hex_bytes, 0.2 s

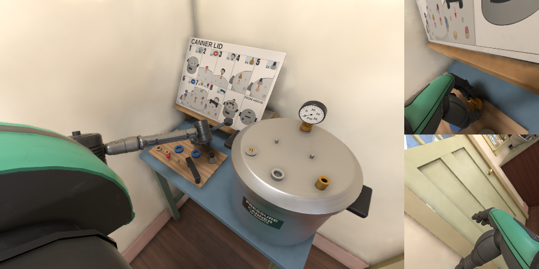R 549 324 -114, 41 16 90, 91 -6 -41, 96, tips 15 -12 123, 21 106 124, 4 106 125, -13 107 122, -28 104 102. L -27 578 538, 13 99 6, 38 0 -92, 22, tips 15 -27 124, 23 -65 126, 7 -63 125, -10 -40 63, -21 -39 57. Base. Head 38 38. Camera 606, -5 68 73, 100 7 0

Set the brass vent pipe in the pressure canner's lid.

8008008008008008000008008008008008008008008008008008008008008008008188046FE7FA7FF82AECB8008008008008008008008008008018017EE7FF7F97F2800800800800800
